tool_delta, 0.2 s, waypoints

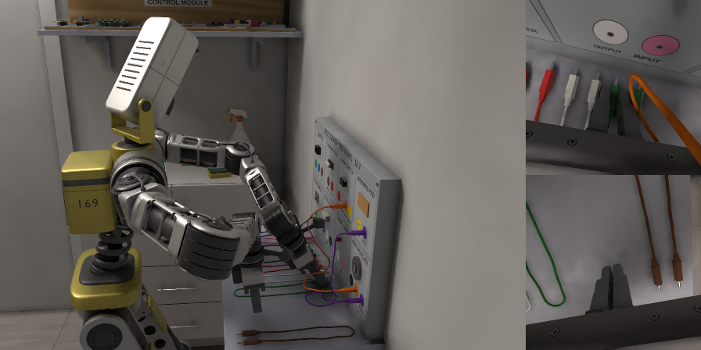R -6 649 940, 13 99 2, 11 0 -99, 3. L 163 664 1088, 57 82 6, 11 0 -99, 11. Base. Camera 685, 0 32 95, 100 -1 0

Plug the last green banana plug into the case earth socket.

R502476500500502500504 L501477480500500500489 B500500500
